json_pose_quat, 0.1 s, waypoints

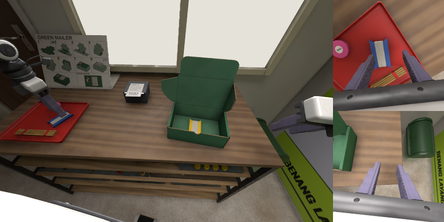R 460 -280 152, 45 1 -89, 3 -100 0, 40. L 411 583 71, 3 -2 -100, -28 -96 1, 68. Base. Camera 148 19 460, 69 17 -71, 24 -97 0
{"right": {"position": [0.460, -0.280, 0.152], "rotation": [0.003, -0.973, -0.015, -0.230], "gripper": 0.040}, "left": {"position": [0.411, 0.583, 0.071], "rotation": [0.008, 0.990, -0.141, 0.015], "gripper": 0.068}, "base": [0.000, 0.000, 0.000]}

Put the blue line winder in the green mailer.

{"right": {"rotation": [0.005, -0.973, -0.013, -0.229]}, "left": {"position": [0.412, 0.606, 0.057], "rotation": [-0.001, 0.989, -0.150, 0.002]}}
